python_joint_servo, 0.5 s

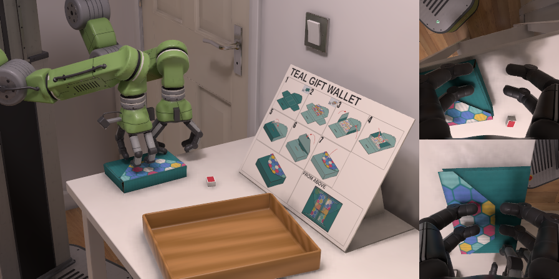R joints -28 -15 57 66 128 137 -2, 432 -14 43, 0 0 -100, -93 38 0, 29, tips 18 -22 131, 18 23 131, -18 22 131, -18 -22 131. L joints -12 -10 36 86 123 145 6, 446 115 28, 1 -2 -100, 63 78 -1, 44, tips 18 30 131, 18 -30 131, -18 -30 131, -18 30 131. Torso joints 714. Base. Camera 1469 -1051 747, -56 72 -41, 79 61 -1
right.servo_j([-0.481, -0.269, 0.999, 1.146, 2.239, 2.389, -0.033])
right.gripper.move(0.029)
right.move_thumb(0.018, -0.022, 0.131)
right.move_index(0.018, 0.023, 0.131)
right.move_middle(-0.018, 0.022, 0.131)
right.move_ring(-0.018, -0.022, 0.131)
left.servo_j([-0.211, -0.174, 0.623, 1.503, 2.151, 2.531, 0.105])
left.gripper.move(0.044)
left.move_thumb(0.018, 0.030, 0.131)
left.move_index(0.018, -0.030, 0.131)
left.move_middle(-0.018, -0.030, 0.131)
left.move_ring(-0.018, 0.030, 0.131)
torso.move(0.714)
base.move(0.000, 0.000, 0.000)

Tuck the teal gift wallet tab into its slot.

right.servo_j([-0.441, -0.345, 1.153, 1.135, 2.140, 2.522, -0.172])
right.gripper.move(0.040)
right.move_thumb(0.018, -0.030, 0.131)
right.move_index(0.018, 0.031, 0.131)
right.move_middle(-0.018, 0.030, 0.131)
right.move_ring(-0.018, -0.031, 0.131)
left.servo_j([-0.221, -0.223, 0.742, 1.478, 2.034, 2.651, 0.007])
left.gripper.move(0.052)
left.move_thumb(0.018, 0.036, 0.136)
left.move_index(0.018, -0.038, 0.139)
left.move_middle(-0.018, -0.051, 0.142)
left.move_ring(-0.018, 0.038, 0.138)
